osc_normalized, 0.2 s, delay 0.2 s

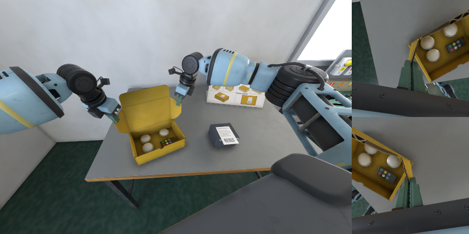R 628 -231 204, 19 19 -96, 72 -70 0, 2. L 610 71 211, 21 -16 -96, -63 -77 -1, 2. Base. Head -22 42. Camera 175 -31 553, 69 -28 -67, -38 -93 0

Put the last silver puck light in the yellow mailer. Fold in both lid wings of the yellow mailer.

[-0.041, 0.084, -0.004, 0.014, -0.025, -0.457, 1.00, -0.032, -0.090, -0.005, -0.016, -0.042, 0.455, 1.00, 0.000, 0.000, 0.000, 0.000, 0.000]
